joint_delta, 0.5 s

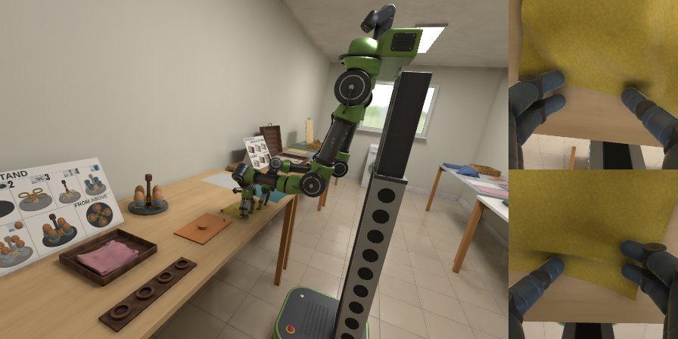R joints -22 -1 92 35 -75 99, 451 -12 839, 14 -2 -99, 10 -99 3, 51, tips 0 -35 146, 12 32 147, -12 33 147. L joints -3 6 84 39 -95 97, 465 135 838, -14 3 -99, -2 -100 -3, 50, tips 0 34 146, 12 -34 147, -12 -33 147. Torso joints 728. Base. Camera 26 1184 1381, 37 -89 -26, -91 -41 11

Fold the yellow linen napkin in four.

R511514481504488477498t500502500i500500500m500500500 L495505492497514515501t500501500i500501500m500500500 B500500500
